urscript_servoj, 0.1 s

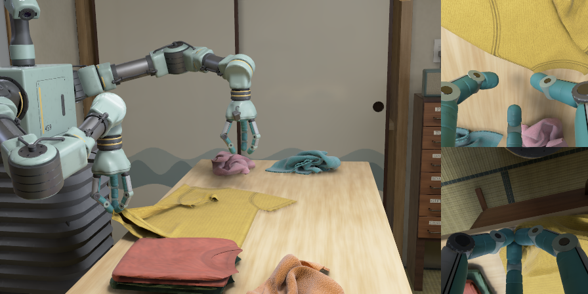R joints 67 45 -66 137 -148 136 169, 346 -191 890, 0 0 -100, 68 73 0, 2, tips 0 -9 143, 8 4 143, -8 4 143. L joints 106 27 -112 71 -102 97 -140, 606 201 960, 1 0 -100, -87 -50 -1, 42, tips 0 29 146, 25 -14 146, -25 -15 146. Torso joints 325. Base. Camera 850 -1367 1290, -19 96 -20, 98 19 -3
servoj([1.1667, 0.7854, -1.1496, 2.3940, -2.5765, 2.3772, 2.9578]) # right
rq_move(251) # right
set_thumb([0.000, -0.009, 0.143]) # right
set_index([0.008, 0.004, 0.143]) # right
set_middle([-0.008, 0.004, 0.143]) # right
servoj([1.8505, 0.4670, -1.9558, 1.2382, -1.7743, 1.6940, -2.4380]) # left
rq_move(179) # left
set_thumb([0.000, 0.029, 0.146]) # left
set_index([0.025, -0.014, 0.146]) # left
set_middle([-0.025, -0.015, 0.146]) # left
set_torso([0.325])
set_base([0.000, 0.000, 0.0000])

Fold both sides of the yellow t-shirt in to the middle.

servoj([1.1777, 0.7773, -1.1507, 2.4270, -2.5631, 2.3888, 2.9518]) # right
rq_move(240) # right
set_thumb([0.000, 0.006, 0.134]) # right
set_index([-0.013, -0.008, 0.128]) # right
set_middle([0.013, -0.007, 0.127]) # right
rq_move(178) # left
set_index([0.027, -0.015, 0.146]) # left
set_middle([-0.026, -0.015, 0.146]) # left
set_base([0.000, 0.000, 0.0001])
